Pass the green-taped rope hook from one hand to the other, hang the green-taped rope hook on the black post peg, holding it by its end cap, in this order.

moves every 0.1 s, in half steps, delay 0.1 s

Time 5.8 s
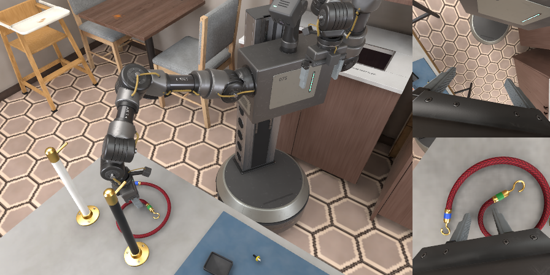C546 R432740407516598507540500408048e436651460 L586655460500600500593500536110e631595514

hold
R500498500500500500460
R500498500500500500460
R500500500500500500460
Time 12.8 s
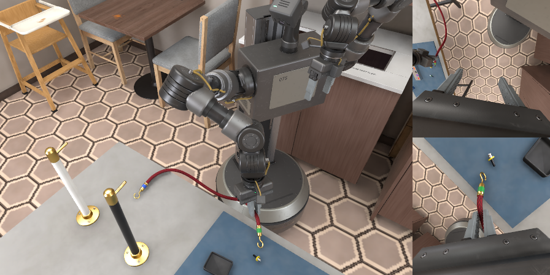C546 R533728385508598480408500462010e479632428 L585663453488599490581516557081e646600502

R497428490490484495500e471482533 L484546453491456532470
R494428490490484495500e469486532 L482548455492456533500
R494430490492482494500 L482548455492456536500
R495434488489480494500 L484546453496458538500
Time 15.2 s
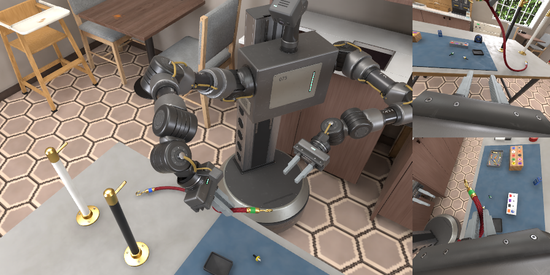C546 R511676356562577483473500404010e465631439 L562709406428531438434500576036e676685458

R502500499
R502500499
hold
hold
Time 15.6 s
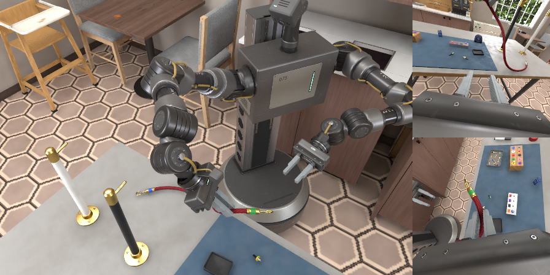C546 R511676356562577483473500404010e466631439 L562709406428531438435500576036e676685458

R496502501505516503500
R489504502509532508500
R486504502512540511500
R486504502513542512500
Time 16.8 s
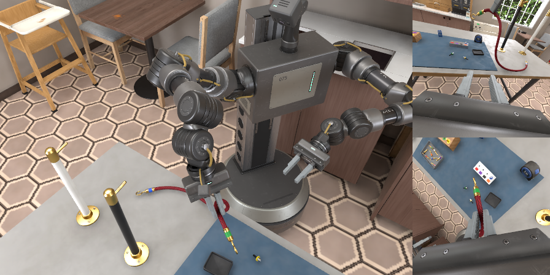C546 R504681357526592470408514464010e470625440 L562709406428531438435500576036e676685458

R490518506519566497500
R490520506516568497500
R490522506513570497500
R491524508512570495500
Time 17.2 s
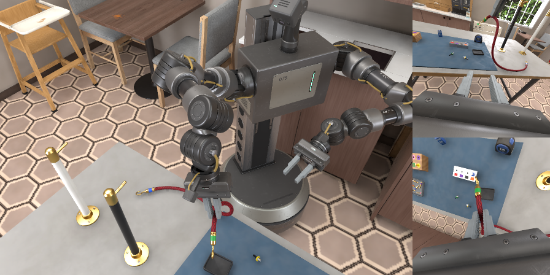C546 R501686358512596474404518522010e474626437 L562709406428531438435500576036e676685458

R491526508509572495500
R491530508507574496500e513498494
R491534511509574498500e519498492
R493538514510572499500e522500486
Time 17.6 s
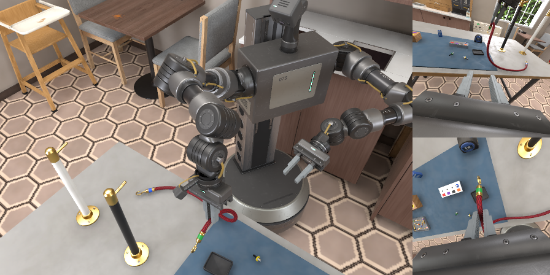C546 R499693360501597477430517570010e476627435 L562709406428531438435500576036e676685458

R493544516510572499500e521506482
R494548518511574498500e521512479
R494550518513572497500e523514478
R494550521515570495500e516518476
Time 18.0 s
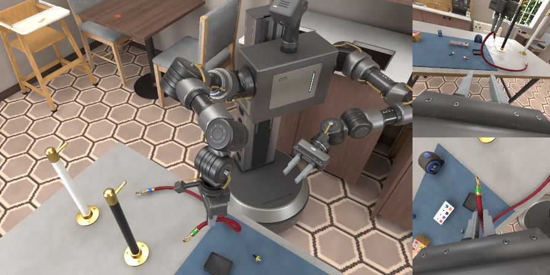C546 R497702363492599487477511597010e480628431 L562709406428531438435500576036e676685458

R495552522515570495500e509522477
R497552521513570494500e501524480
R497552521512568492500e491528484
R497552521509566492500e482526492
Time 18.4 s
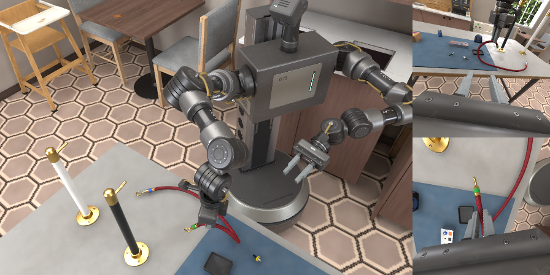C546 R497712367493600500523501597010e483632426 L562709406428531438435500576036e676685458

R500550521508566493500e475528495
R503546521506564492500
R503542519503562492500e460530503
R503540519505560493500e464524507
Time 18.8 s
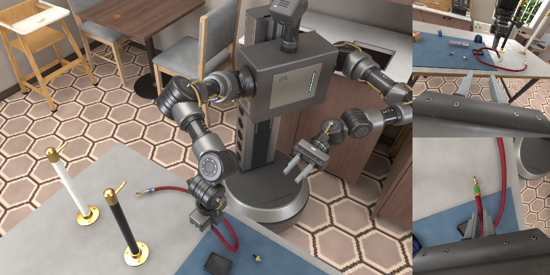C546 R497724372502600508571493570010e477639425 L562709406428531438435500576036e676685458

R504534517503558495500
R507530515500556497500
R513526512500554500500
R519522507503552503500
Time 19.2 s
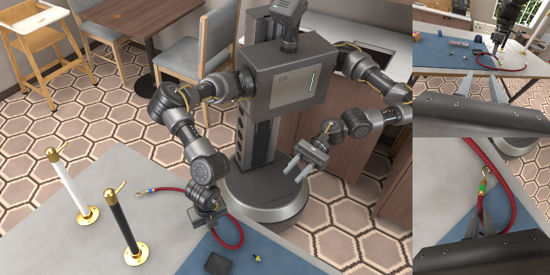C546 R498732376508599507594490534010e469645426 L562709406428531438435500576036e676685458

R527520503505550506500
R534518500507546508500
R537516497509544508500
R536514496511542506500
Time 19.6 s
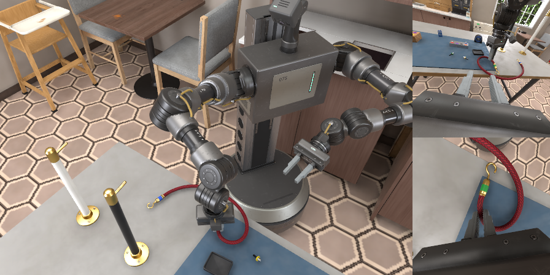C546 R503736376506599508600493502010e471648424 L562709406428531438435500576036e676685458

R536512496508538506500
R531512497508532506500
R520506499505518503500
hold
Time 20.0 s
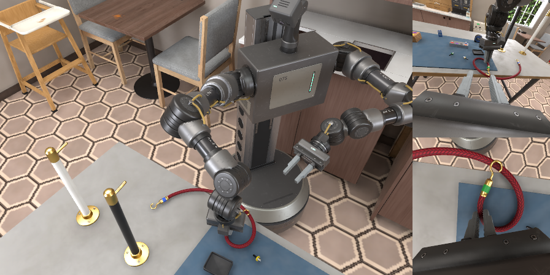C546 R511739375504599514596500472010e479650418 L562709406428531438435500576036e676685458

hold
hold
hold
hold
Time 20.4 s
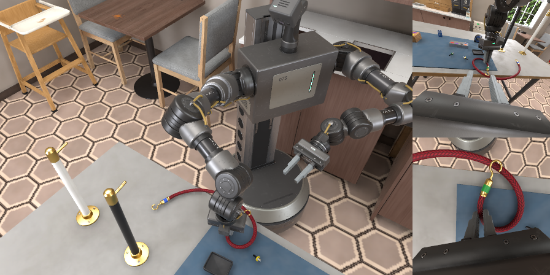C546 R511739375504599514596500471010e480650418 L562709406428531438435500576036e676685458

R500498500
hold
hold
hold
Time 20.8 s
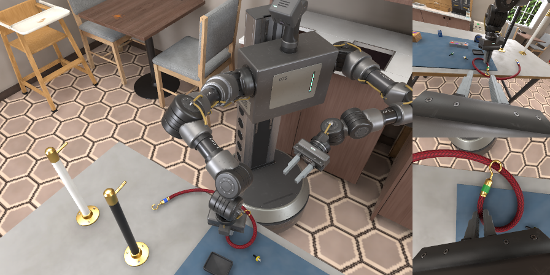C546 R511739375504599514596500472010e480650418 L562709406428531438435500576036e676685458

R505500503500502500500
R509500508
R513500510500502500500
R516500510500504500500
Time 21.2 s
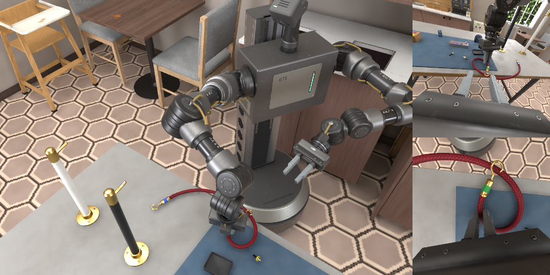C546 R512739376504599514596500471010e480650418 L562709406428531438435500576036e676685458

R513502510
R511502509500502500523
R507500505
R504500502500500500500
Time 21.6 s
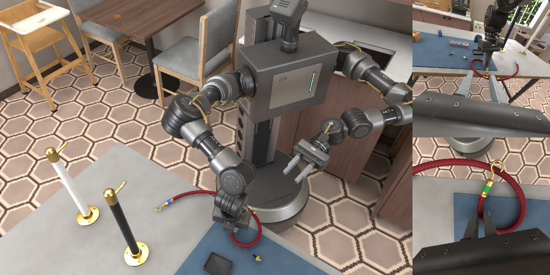C546 R515739378504599514595500469012e479650418 L562709406428531438435500576036e676685458

hold
hold
hold
hold
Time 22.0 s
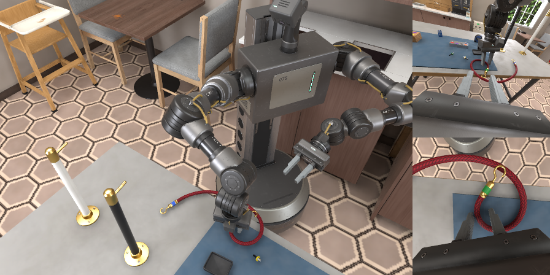C546 R515739378504599514595500469033e480650418 L562709406428531438435500576036e676685458

hold
hold
hold
hold
R495464504 L490506495500502500500
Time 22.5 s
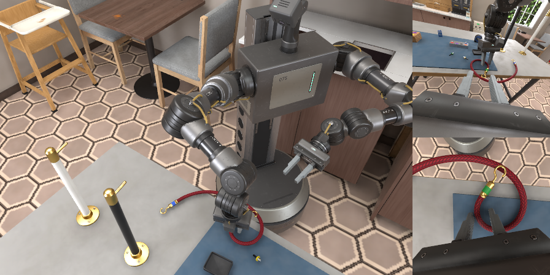C546 R515739378504599514595500469033e480650418 L562709406428531438435500576036e676685458

R488428508499494498500e498448525 L482512489500506500500
R479424510493470495500 L475512487500508500500
R474440512487444490500 L473512484500510500500
R466456513482430489500 L467514481502512499500
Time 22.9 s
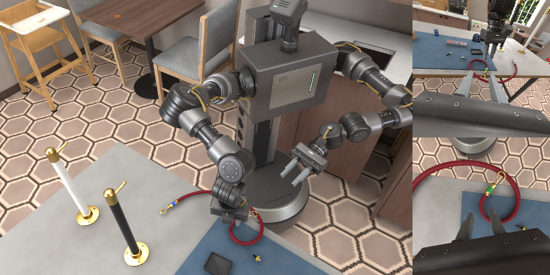C546 R513730379505599513596499473033e478642423 L559711404426531440437500577036e673687457

R461464513481424490500 L462514477502514499500
R458468515479424491500 L459510477500516500500
R456472517479424494500 L460510479500516500500
R453474516479424497500 L459512480500516500500
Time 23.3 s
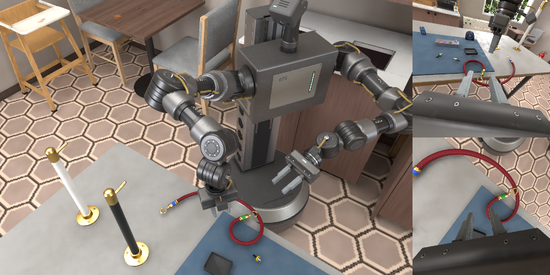C546 R506720382509600503596491526033e466637434 L552714400421532447444500583036e667689455

R452476515477424498500 L459514480500516500500
R451478510477424501500 L463516482500514500500
R451476508477424504500 L469518485500512500500
R454472505475424505500e464498550 L472522489500510500500
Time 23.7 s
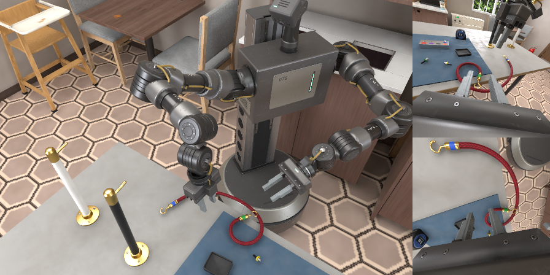C546 R494714385513599491561499579033e454638445 L542717395415532459456500590036e657690452

R459468501475426505500e468496549 L477520491500508500500
R463464497475430508500 L479518491
R468464493477438510500 L482518492500502500500
R477466491481448508500 L486520493
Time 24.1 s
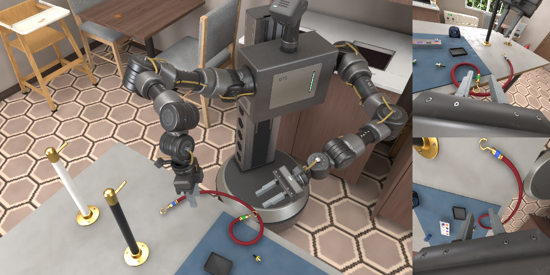C546 R485707385518597481510518598033e446638455 L536721393413532464462500592036e651693451

R485470492485460507500 L489516496
R493482495491478505500
hold
L500500500
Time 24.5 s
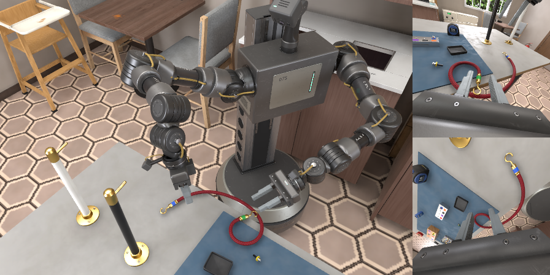C546 R481702384519595476480528594033e445637459 L534724392412532464462500593036e647695451

hold
L497504500
L488520495498500501500
L475538490498498504500
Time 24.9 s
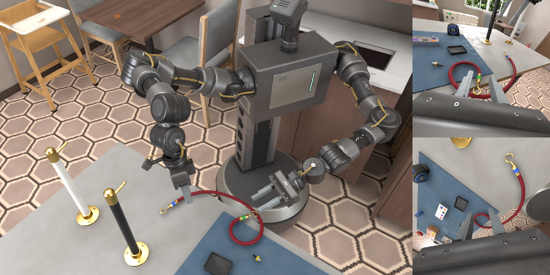C546 R481702384519595475480528594033e445636459 L533725391412532464462500593036e647695451

L468548488498498504500
L467546486
L472538489498500501500
L479528491
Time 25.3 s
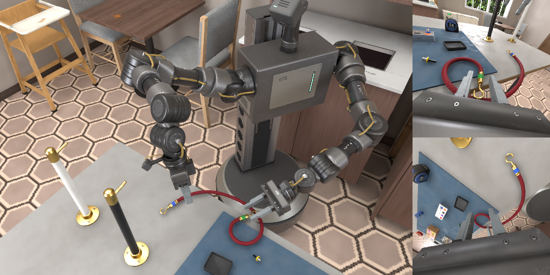C546 R481702384519595476480528594033e445636459 L527735388412530463462500592036e639702452

L489516496
L499506498
hold
L501498502500498500464
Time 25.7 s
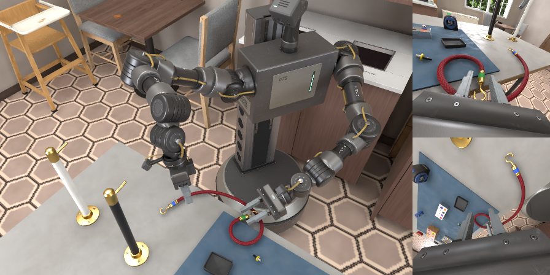C546 R481702384519595476480528594033e445636459 L525738388412529463462500592036e635705452

L500498500
L500500500500500500500
hold
hold
